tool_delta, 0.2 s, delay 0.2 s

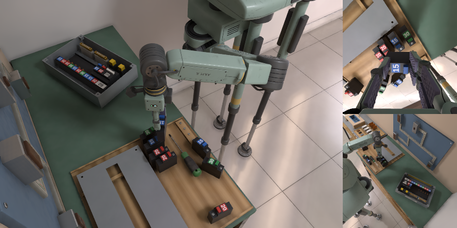R -51 730 527, 0 100 -1, 9 1 100, 39. Base. Camera 923, -1 80 60, 100 1 0

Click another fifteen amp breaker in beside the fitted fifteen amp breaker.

R576578499500501514491
